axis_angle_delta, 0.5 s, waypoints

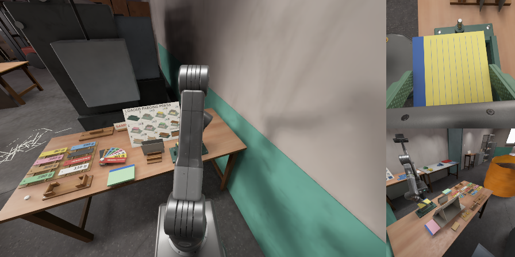R 522 -32 114, -14 52 -84, 97 24 -1, 105. Base. Camera -83 -9 763, 76 -7 -64, -10 -100 0

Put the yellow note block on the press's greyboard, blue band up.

position: -0.1 -0.1 -1.9; rotation: -0.24 -0.78 -0.57 0.1; gripper: 9.7
